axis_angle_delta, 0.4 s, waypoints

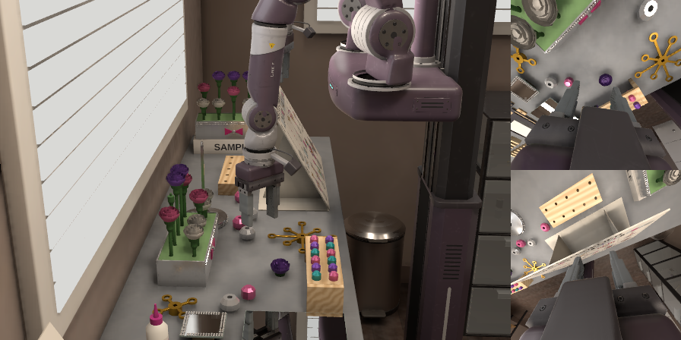R 270 -358 309, 0 0 -100, -26 -97 0, 51. L 305 257 144, 0 0 -100, -75 -66 0, 59. Base. Camera 249 1563 741, 5 -93 -35, -100 -5 0

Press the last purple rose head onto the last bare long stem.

right position: 0.0 0.0 0.0
left position: -4.6 -0.8 -4.7; rotation: -0.05 0.03 1.00 2.9
base: 0.0 0.0 0.0
